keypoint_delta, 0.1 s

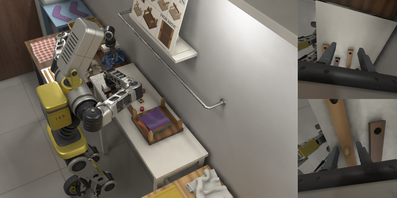R -206 1470 1494, 0 100 0, 88 0 48, 44. L -219 1333 1703, 0 100 -1, 88 0 48, 55. Base. Camera 1485, 1 70 71, 100 -1 0

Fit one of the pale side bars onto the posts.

R500500500535500519465500481 L500500500 B500500500
